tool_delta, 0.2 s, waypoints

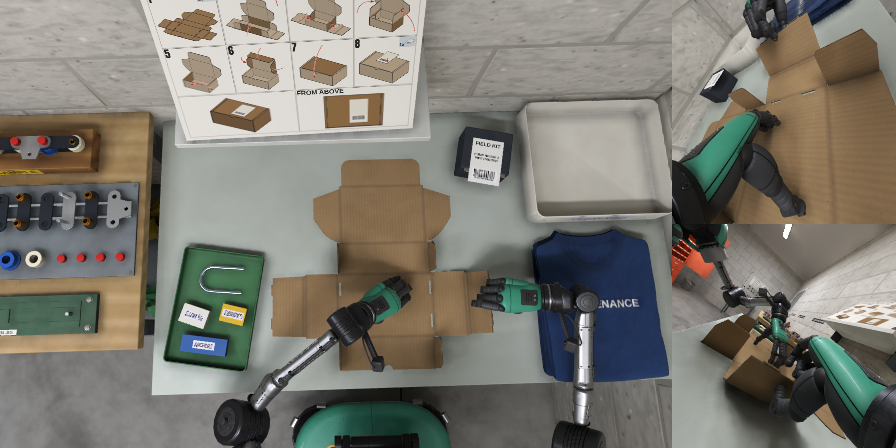R 331 1142 44, -65 76 2, -76 -65 2, 18, tips 18 24 108, 17 70 107, 6 43 75, -10 40 66, -22 39 60. L 116 1202 35, 0 100 1, -86 1 -52, 96, tips 11 20 118, 19 -112 119, 3 -117 117, -12 -117 116, -28 -114 95. Base. Camera 1211, 0 98 20, 100 0 0

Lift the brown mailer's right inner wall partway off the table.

R498499501500500500502t500498501i500500500m500500500r500500500l500500500 L503501516496501500500t504494502i502502501m501501501r500500500l500500500 B500500500
